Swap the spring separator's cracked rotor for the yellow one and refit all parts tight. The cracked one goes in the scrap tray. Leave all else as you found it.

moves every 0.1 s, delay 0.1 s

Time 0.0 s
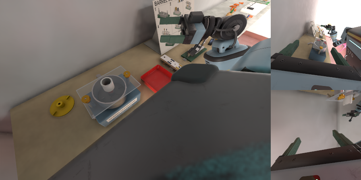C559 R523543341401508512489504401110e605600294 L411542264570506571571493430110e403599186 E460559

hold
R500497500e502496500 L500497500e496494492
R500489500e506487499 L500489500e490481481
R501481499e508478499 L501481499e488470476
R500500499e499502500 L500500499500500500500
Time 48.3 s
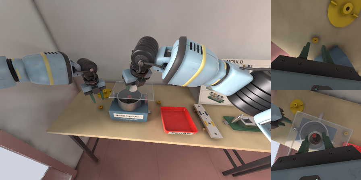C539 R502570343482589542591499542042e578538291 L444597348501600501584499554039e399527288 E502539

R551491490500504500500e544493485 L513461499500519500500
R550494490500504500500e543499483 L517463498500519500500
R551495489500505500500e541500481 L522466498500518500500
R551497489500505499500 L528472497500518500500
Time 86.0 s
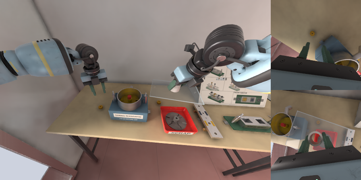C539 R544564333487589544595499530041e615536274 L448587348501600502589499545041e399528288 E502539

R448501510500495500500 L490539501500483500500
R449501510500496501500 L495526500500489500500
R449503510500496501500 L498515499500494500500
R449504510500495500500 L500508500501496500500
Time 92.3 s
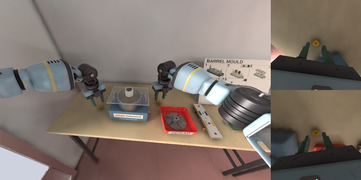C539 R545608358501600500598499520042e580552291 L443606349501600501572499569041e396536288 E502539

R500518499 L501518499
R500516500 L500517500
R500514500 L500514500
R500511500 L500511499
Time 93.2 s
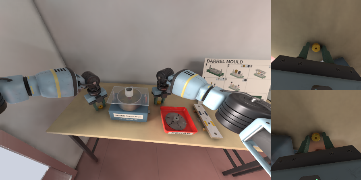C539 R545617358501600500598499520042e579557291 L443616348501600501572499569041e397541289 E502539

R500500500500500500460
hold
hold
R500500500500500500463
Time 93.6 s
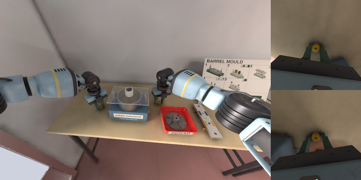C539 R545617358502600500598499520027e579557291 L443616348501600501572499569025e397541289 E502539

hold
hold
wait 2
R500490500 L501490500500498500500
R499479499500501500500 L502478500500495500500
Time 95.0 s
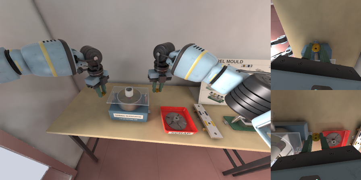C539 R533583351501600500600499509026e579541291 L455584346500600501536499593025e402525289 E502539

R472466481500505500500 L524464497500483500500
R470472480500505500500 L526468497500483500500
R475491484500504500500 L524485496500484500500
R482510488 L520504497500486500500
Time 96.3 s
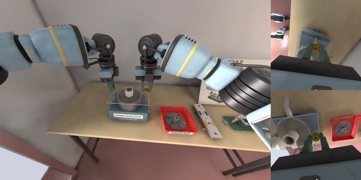C539 R517576341501600500600499500026e573537292 L470575344501600501499499600025e413519291 E502539

R500505500 L500505500
R500505500 L500505500
R500505500 L500505500
L500503500
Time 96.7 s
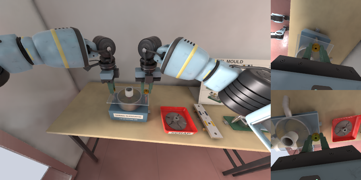C539 R517578341501600500600499500026e573538292 L470577344501600501499499600025e413520291 E502539

R500501500
hold
hold
R500503500 L500502500
R500505500 L500505500
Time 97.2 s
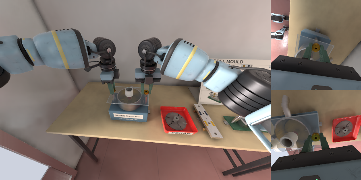C539 R517579341501600500600499500026e573539292 L470578344501600501499499600025e413520291 E502539

R500505500 L500506500
R500505500 L500505500
hold
L500503500
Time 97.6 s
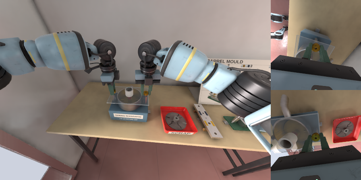C539 R517581341501600500600499500026e573540292 L470579344501600501499499600025e413521292 E502539

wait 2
R501503500500521499500e501497500 L500503500500522500500e501500501
R501503500500542499500 L500503500500544500500
R501503500500551500500 L500503500500552500500
R501503500500552500500 L500503500500553500500
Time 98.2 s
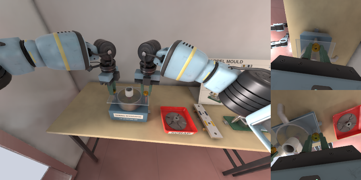C539 R517581341501600500596499470025e573539292 L470579344501600501529499596025e413521292 E502539

R501503500500552499500 L500503500500553500500
R501503500500552499500 L500503500500554500500
R501503500500552499500 L500503499500553499500
R502502500500552500500 L500503499500553499500e498504501
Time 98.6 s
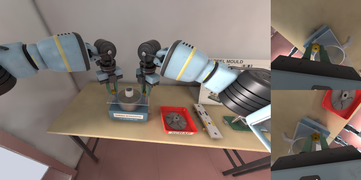C539 R517581341501600500539500408025e573539292 L470579344500600501593499537025e412525293 E502539

R502503500500552500500 L500503499500554500500
R502503500500552499500 L500503499500553500500
R502503499500553499500 L500503499499553500500
R502503499500553499500 L500503499499554500500
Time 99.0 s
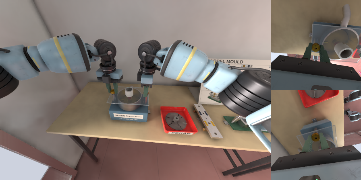C539 R517581341501600500463500407025e573539292 L470580344501600501592500460025e412527293 E502539

R502503499500552499500 L500502499500554500500
R501503499500552499500 L499502500500553500500
R501503499500552499500 L499502500499553500500e499503500
R501503498500552499500 L499502500499554500500
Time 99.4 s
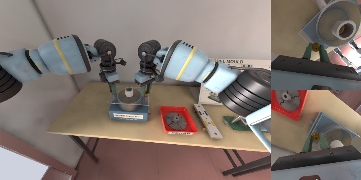C539 R517581341501600500413501450025e573539292 L470580344501600501545501411025e411529294 E502539

R501503498500552499500 L499502500500553500500
R501503498500552500500 L499502500500553500500
R501503498499552500500e501497500 L499502500499553500500
R501503498499551499500 L499502500499553500500
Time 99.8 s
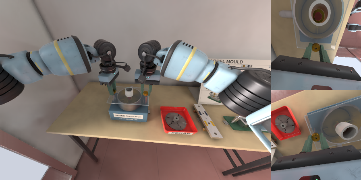C539 R517581341501600501403500526025e574539292 L470580344501600501468501405025e411531294 E502539

R500503498499552499500 L499502500500553500500
R500503498499552500500 L499502500500552500500
R500503498500552499500 L500502500499553500500e501501500
R500503499499551499500 L500502500500553500500
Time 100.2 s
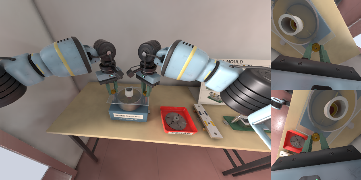C539 R517581341501600500449500586025e574537292 L470580344501600501410501456025e411533294 E502539

R500503499499551500500 L500502501500553500500
R500503499500548500500 L500502501499549500500
R500503499500531500500 L500502500500531500500
hold
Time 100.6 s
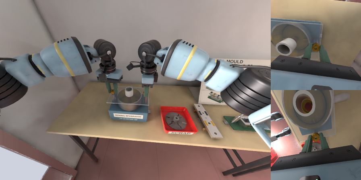C539 R517581341501600500521500598025e574537292 L470580344501600501405500531025e411533294 E502539

hold
hold
R500503500500500500511 L500502501500500500511
hold
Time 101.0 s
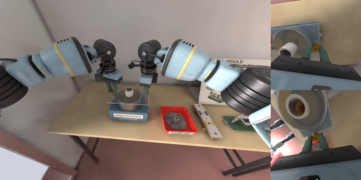C539 R517581341501600500530500595025e574537292 L470580344501600501408500540025e411534294 E502539

L500502500
hold
R499500499500488500500 L500500500500488500500
R499500499499466500500 L500499500500466500500
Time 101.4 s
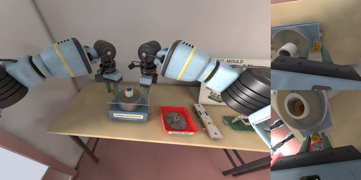C539 R517582341501600500528500596036e574537292 L470580344501600501408500538036e411534294 E502539

R500500500499450500500 L500499500500451500500e501496500
R500499500500445500500 L500500500500445500500
R500499500500445500500 L500500500500445500500
R500500500500444500500 L500500500500445500500e500495499
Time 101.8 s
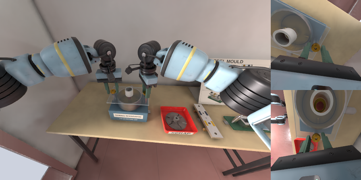C539 R517581341501600500467501594036e574538292 L470580344501600501403501477036e411533294 E502539

R500500500500444500500 L500500500500445500500
R500500500499444500500 L500500500500445500500
R500500500499444500500 L500500500500445500500
R500500500500445501500 L500500500500445500500e500495499
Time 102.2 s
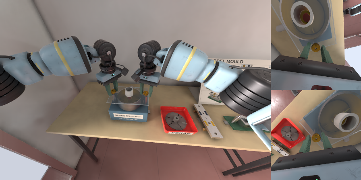C539 R517581341502600499404502528036e573538292 L470580344501600501460501408036e411531294 E502539

R500500500500445501500 L500500500500445500500
R500500500500444500500 L501500500500445500500
R500500500499444500500 L500500500500445500500e501494499
R500500500499444500500 L500499500500445500500
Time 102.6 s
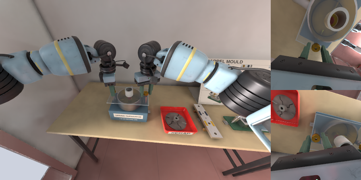C539 R517582341501600500415501448036e573539292 L470580344501600501541500409036e411529293 E502539

R500500500500445500500 L500500500500445500500
R500499500500445500500 L500500500500445501500
R500500500500445500500 L500500500500445501500
R500500501499445501500 L500500500500445500500e501491498
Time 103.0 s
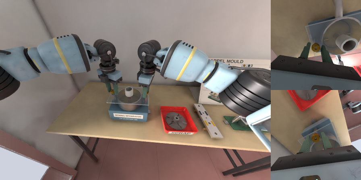C539 R517581341502600500471500404036e573539292 L470580344501600501591500459036e412527293 E502539

R500500501499444501500 L500500500500445500500
R500500500500445500500 L500499500500446500500
R500500500500444500500 L500500500500445500500
R500500500500444500500 L500500500500444500500
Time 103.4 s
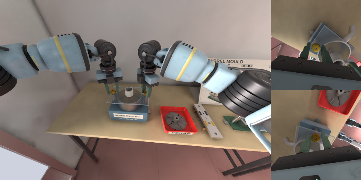C539 R517581341501600500551499414036e573539292 L470580344501600501592499539036e412524293 E502539

R500500500500444500500 L500500500500444500500
R500500500499445500500 L500500499500445501500
R500500500499445500500 L500500500500446501500e504490498
R500500500500444500500 L500500500500445500500
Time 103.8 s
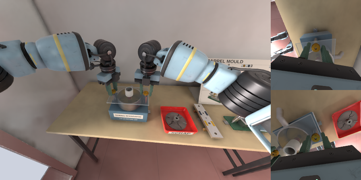C539 R517581341501600500598499481036e573539292 L470580344501600501533499594036e413522292 E502539

R501500500500455500464 L500499500500456500464
R500500500500475500500 L500500500500475500500
R500500500500492500500 L500500500
R500500500500501500500 L500500500500501500500
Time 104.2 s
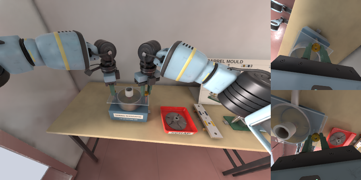C539 R517581341501600500590499543025e573540292 L470580344501600501472499596026e414519291 E502539

R500500500500517500500 L500500500500517500500
R500500500500538500500 L500500500500538500500
R500500500500551500500 L500500500500551500500
R501500500500555500500 L500500500500555500500
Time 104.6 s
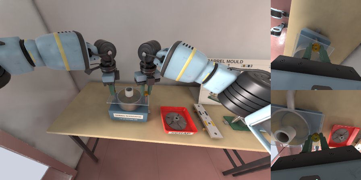C539 R517581341501600500599499517025e573540292 L470580344501600501498499600025e413521292 E502539

R501500500500555499500 L500500500499555500500
R501500500500556499500 L500500500499556500500e500504501
R501500500501556499500e500497500 L500500500500555499500
R501500500500556499500 L500500500500556499500
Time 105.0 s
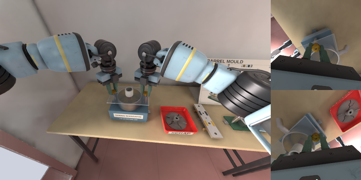C539 R517581341501600500572499431025e573539292 L470580344500600501580499561025e412524292 E502539

R501500500500555499500 L500500500500556500500
R501500500500556499500 L500500500500556500500
R501500500500556499500 L500500500500555500500
R501500499500556499500 L500500500500555500500
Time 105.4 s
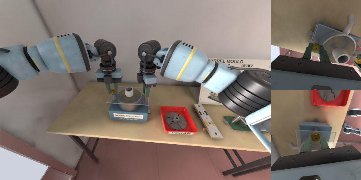C539 R517581341501600500497500400025e573539292 L470580344500600501598500481025e412527293 E502539

R501500499500555499500 L500500500500556500500e500503501
R501500499500556499500 L500500500500556499500
R501500499500556499500 L500500500499555499500
R501500499500556499500 L500500500500556500500
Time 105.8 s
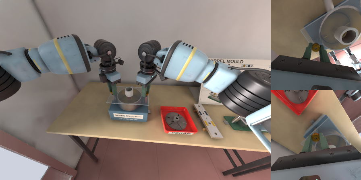C539 R517581341500600500424500435025e573539292 L470580344501600501552501415025e411529293 E502539

R501500499500555499500e501495499 L500500500500556500500
R501500499500555499500 L500500500500555500500
R501500499500556499500 L500500500500556500500
R501500499500556499500 L500500500499556500500e500503500
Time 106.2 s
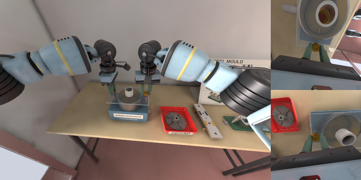C539 R517581341500600500401500513025e574538292 L470580344500600501471501404025e411532294 E502539

R501500499500555499500 L500500500500555500500
R500500499500556499500 L500500500500556500500
R500500499499555499500 L500500500499556500500
R500500499499556499500 L500500500499556500500e501501500
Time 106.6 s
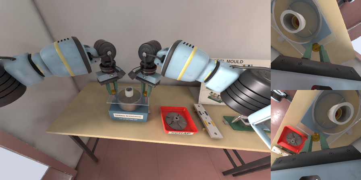C539 R517581341500600500443500582025e574538292 L470580344500600501410501457025e411533294 E502539

R500500499500556499500 L500500500500556500500
R500500499500555499500 L500500500500555500500
R500500499499543499500 L500500500500543500500
R500500499500521500500 L500500500500521500500
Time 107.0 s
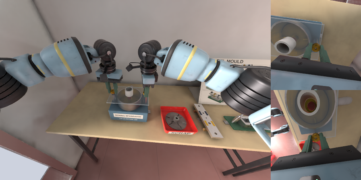C539 R517581341501600500521500598025e574537292 L470580344500600501407500536025e411534294 E502539

hold
hold
R500500499499500500511 L500500500500500500511
hold
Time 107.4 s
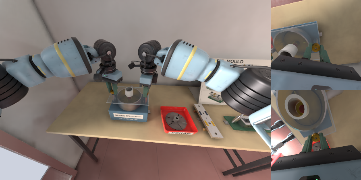C539 R517581341501600500532499595025e574537292 L470580344500600501411500546025e411534294 E502539

R500500500500499500500
hold
R500500500500496500500 L500500500500496500500
R500500500500477500500 L500500500500477500500
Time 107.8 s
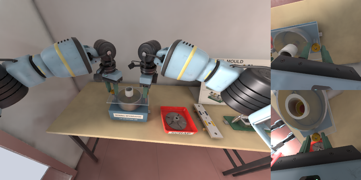C539 R517581341501600500530500595036e574537292 L470580344500600501411500545036e411534294 E502539

R500500500500456500500 L500500500500456500500
R500500500500447500500 L500500500500446500500e500495499
R500500500500444500500 L500500500500444500500
R500500500500444500500 L500499500500445500500
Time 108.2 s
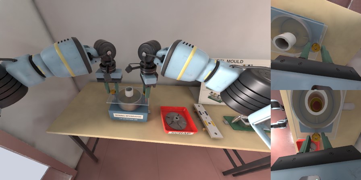C539 R517581341501600500467500595036e574538292 L470580344500600501402501482036e411533294 E502539

R500500500499444500500 L500500500500445500500
R500499500499445500500 L500500500500444500500e500495499
R500500500500445500500 L500500500500444500500
R500500500500444501500 L500499500500445500500
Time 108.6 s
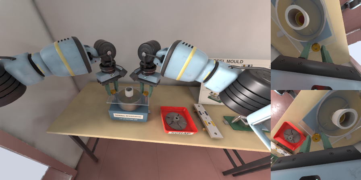C539 R517581341501600499412502548036e573538292 L470580344501600501439501421036e411532294 E502539

R500500500500444501500 L500500500500444500500
R500500500500445500500 L500500500500444500500e500495499
R500500500500444500500 L500500500500444500500
R500500500499444500500 L500500500500444501500
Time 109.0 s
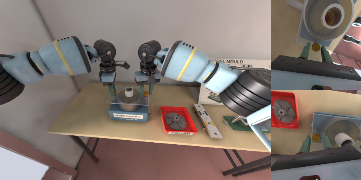C539 R517581341501600500405501468036e574539292 L470580344501600501518500402036e411530294 E502539

R500500500499445500500 L500500500500445501500e502493499
R500500500500445500500 L500500500500445500500
R500500500500444501500 L500499500500445500500
R500500500500444501500 L500500500500445500500
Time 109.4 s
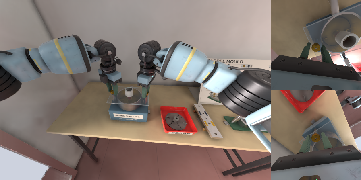C539 R517581341501600500471500404036e574539292 L470580344501600501590500457036e412527293 E502539

R500500501500445500500 L500500500500444500500
R500500501500445500500 L500500499500444501500e500492497
R500500500499444500500 L500500500500444501500
R500499500499444500500 L500499500500445500500
